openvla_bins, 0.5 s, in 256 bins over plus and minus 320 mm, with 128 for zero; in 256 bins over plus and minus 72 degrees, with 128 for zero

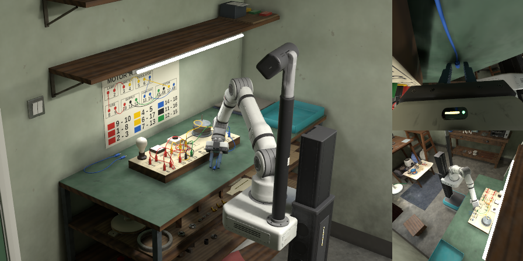R 92 175 2886, -14 93 -33, 98 8 -18, 29. Base. Camera 1337, 1 -92 -40

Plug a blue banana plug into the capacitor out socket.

128 129 128 128 128 128 0 128 128 128
